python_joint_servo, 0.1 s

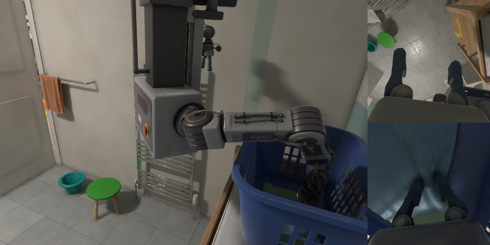R joints 111 40 28 87 42 -18 92, 408 -347 925, 0 0 -100, 70 -72 0, 19. L joints 162 8 -40 72 -77 -84 36, 353 369 1324, 0 0 -100, 0 -100 0, 72. Torso joints 579. Base. Camera -236 -743 1517, 36 85 -39, 93 -37 4
right.servo_j([1.942, 0.693, 0.483, 1.516, 0.738, -0.322, 1.602])
right.gripper.move(0.019)
left.servo_j([2.821, 0.143, -0.705, 1.260, -1.337, -1.467, 0.625])
left.gripper.move(0.072)
torso.move(0.579)
base.move(0.000, 0.000, 0.000)

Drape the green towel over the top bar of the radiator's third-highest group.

right.servo_j([1.947, 0.694, 0.483, 1.519, 0.740, -0.324, 1.602])
